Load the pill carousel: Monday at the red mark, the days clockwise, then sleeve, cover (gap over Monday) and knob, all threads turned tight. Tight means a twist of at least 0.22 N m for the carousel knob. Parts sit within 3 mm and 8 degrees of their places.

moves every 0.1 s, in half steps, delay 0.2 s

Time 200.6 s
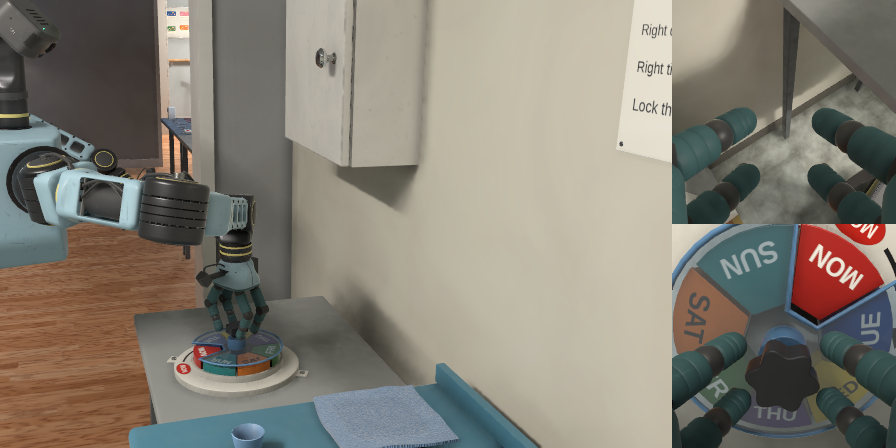C515 R457641578500600500406500534039t519472631i519528630m481527631r481472631e445567505 L397626699574564479473500404029t519523631i519477631m481478631r481522631e289557701

R498500498500342500500
R498498500500342500500
R498498500500342500500
R498498500502344500500
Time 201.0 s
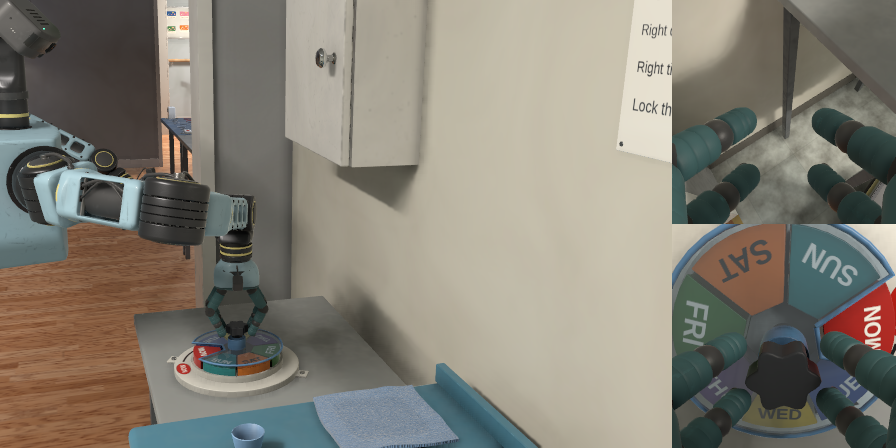C515 R457641578500600500412500453039t519472631i519528630m481527631r481472631e445567505 L397626699574564479473500404029t519523631i519477631m481478631r481522631e289557701

R498500498502344500500e498496498
R498500498502344500500
R498500498500342500500
R498498498500342500500
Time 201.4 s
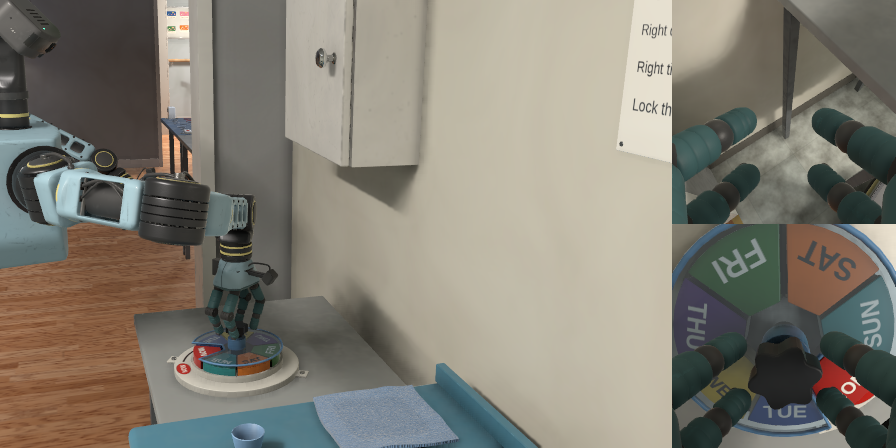C515 R457641578500600500476500403039t519472631i519528630m481527631r481472631e445567505 L397626699574564479473500404029t519523631i519477631m481478631r481522631e289556701

R498498500500342500500
R498498500500342500500e501494504
R498500498502342500500
R500500498502342500500
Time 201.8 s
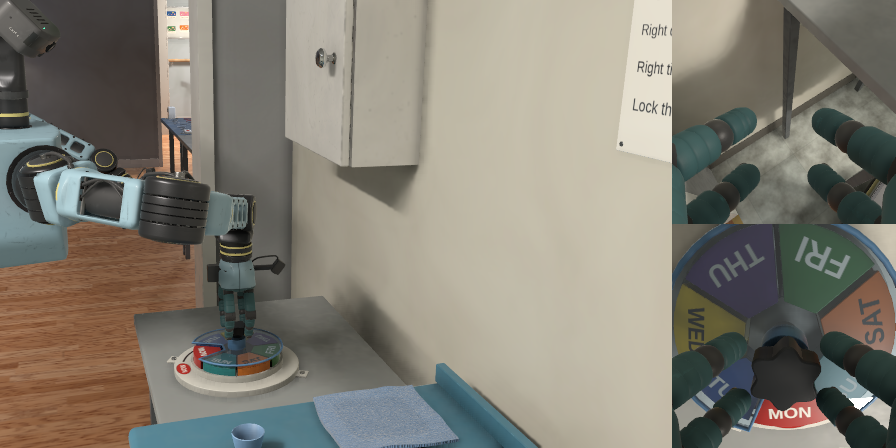C515 R457641578500600500548500412039t519472631i519528630m481527631r481472631e445567505 L397627699574564479473500404029t519523631i519477631m481478631r481522631e289556701

R500500498502344500500
R500500498500344500500
R498498498500344500500e501494504
R498498500500342500500
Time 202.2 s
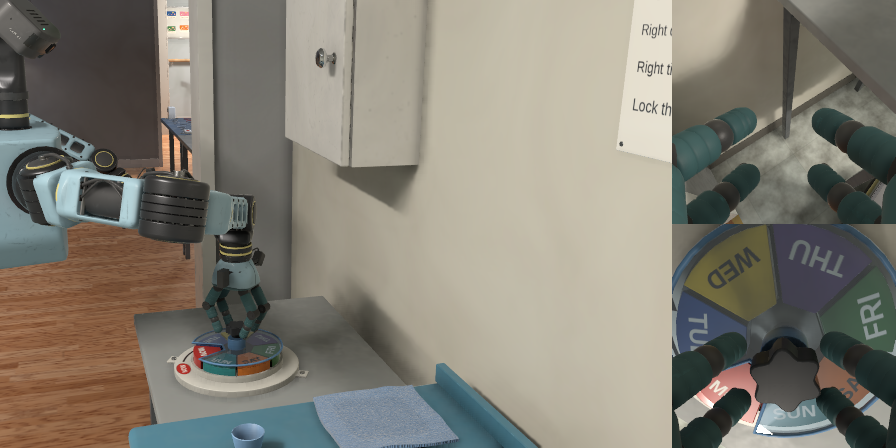C515 R457641578500600500597500477039t519472631i519528630m481527631r481472631e445567505 L397626699574564479473500404029t519523631i519477631m481478631r481522631e289557701

R498498500500346500500
R498500500500362500500
R498500498500384500500
R498500498500422500500
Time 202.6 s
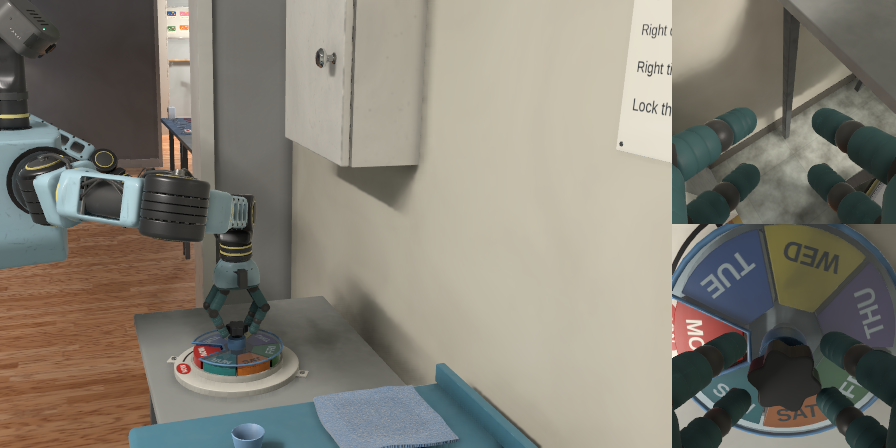C515 R457641578500600500577500564039t519472631i519528630m481527631r481472631e445566505 L397626699574564479473500404029t519523631i519477631m481478631r481522631e289557701

hold
R498498498500482500500
hold
hold
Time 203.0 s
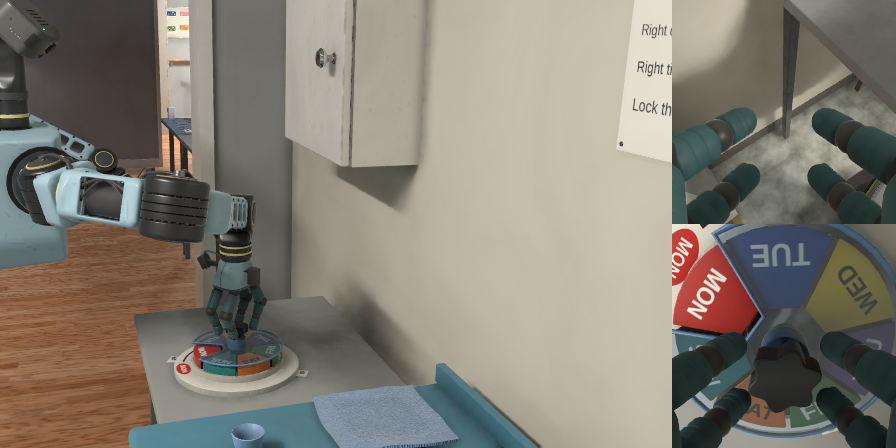C515 R457641578500600500552500586039t519472631i519528630m481527631r481472631e445566505 L397626699574564479473500404029t519523631i519477631m481478631r481522631e289557701

R500500500
hold
hold
Rt500506500i500495500m500495500r500505500
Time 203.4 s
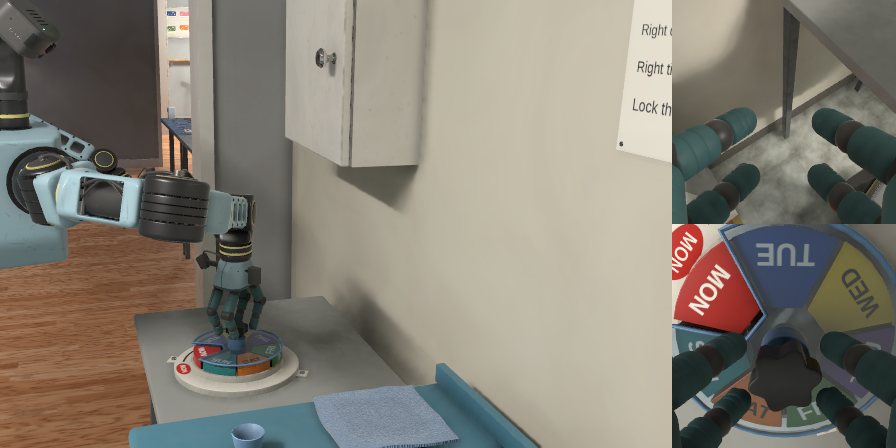C515 R457641578500600500551500586039t519472631i519528630m481527631r481472631e445566505 L397626699574564479473500404029t519523631i519477631m481478631r481522631e289557701

Rt500510500i500491500r500510500
Rt500505500i500496500r500504500
R498498498500502500500t500504500i500496500m500496500r500504500
Ri500497500m500496500r500499500
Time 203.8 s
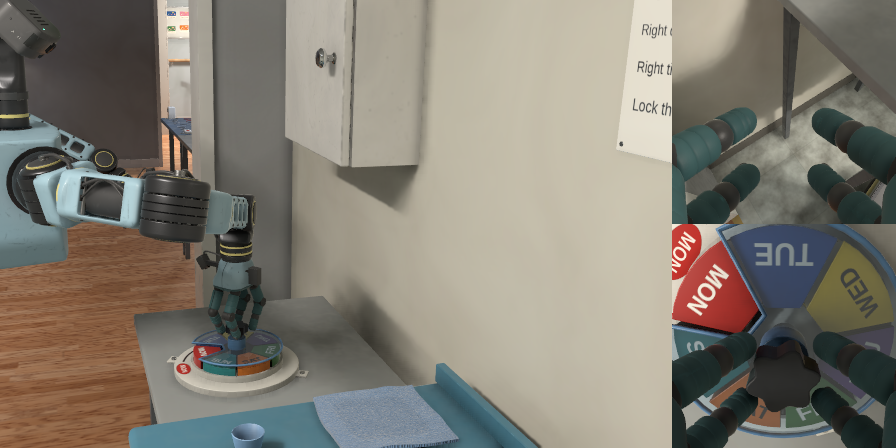C515 R457641578500600500551500586026t519480631i519522630m481523631r481478631e445566505 L397626699574564479473500404029t519523631i519477631m481478631r481522631e289557701

R498498498500506500500t500501500i500500501m500499500r500501500
R498500500500528500500t500508497i500489496m500488496r500513496
R498500498500558500500t500514494i500480492m500480492r500521492e501496504
R498500498500596500500t500510497i500486495m500485495r500515495
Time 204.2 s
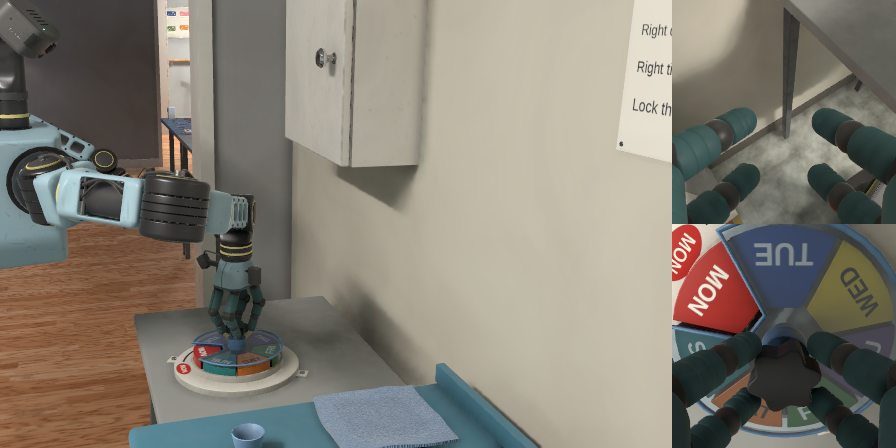C515 R457641578500600500555501584022t519481631i519519631m481520631r481480630e445567505 L397626699574564479473500404029t519523631i519477631m481478631r481522631e289557701

R498498500500626500500t500509497m500485494r500515495
R498498500500644500500i500487495m500484494
R498498498500652500500i500486495m500483494r500516494e500498502
R498498498500656500500t499509496i500485494m500482493r500517493
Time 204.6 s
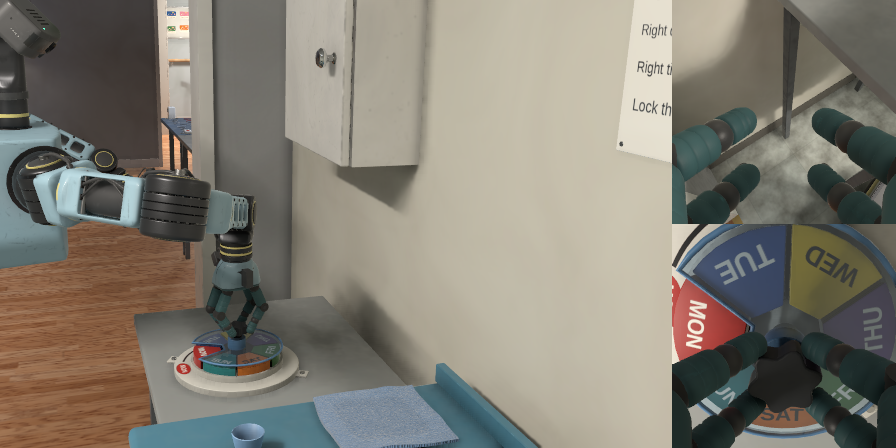C515 R457641578499600499592501540017t519484630i519517630m481519630r481481630e445566506 L397626699574564479473500404029t519523631i519477631m481478631r481522631e289557701

R498498498500658498500t499509497r500517494
R498498498500658498500i500486495m500484494r500516494
R498498498500658498500
R496498497500656500500e500498500
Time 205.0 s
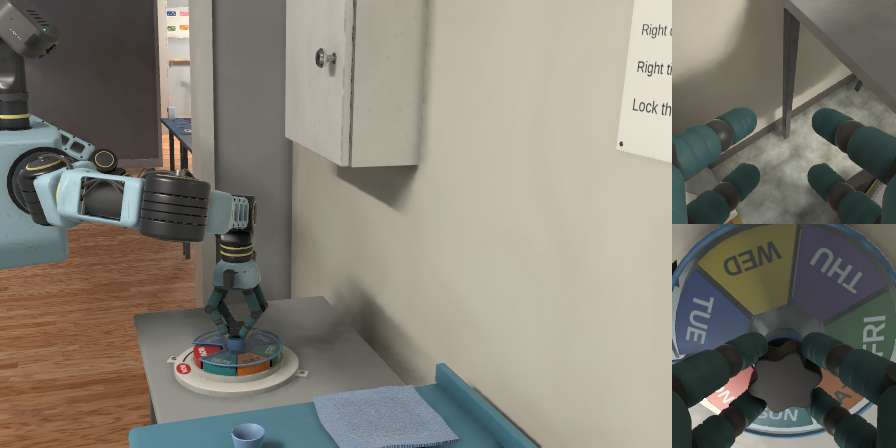C515 R457641578500600500587500450017t519484630i519517630m481519630r481482630e445567505 L397626699574564479473499404029t519523631i519477631m481478631r481522631e288557700

R496498497500656500500t500508497i500487495m500485495r500514495
R496498497500656500500m500486495
R496498497498658500500
R496498499498658500500
